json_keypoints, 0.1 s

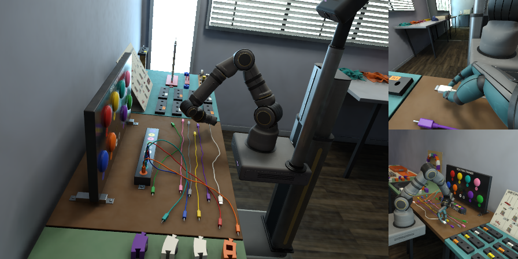R 295 -139 50, -6 -72 -69, -99 14 -6, 4, tips 13 28 104, 13 53 105, 5 37 55. Base. Camera 473 1201 734, -7 -88 -48, -99 2 12
{"arm": {"points": [302.2, -51.8, 132.4, 306.8, -140.3, 50.5, 282.6, -136.8, 49.1], "thumb": [13.3, 28.0, 104.2], "index": [13.2, 52.8, 105.5], "middle": [5.4, 37.4, 54.7]}, "base": [0.0, 0.0, 0.000]}

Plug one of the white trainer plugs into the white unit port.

{"arm": {"points": [329.2, -32.3, 168.0, 332.8, -109.8, 75.9, 313.8, -104.3, 72.7], "thumb": [13.6, 33.9, 102.8], "index": [13.9, 47.3, 104.1], "middle": [5.4, 37.4, 55.2]}, "base": [0.1, 0.0, 0.000]}
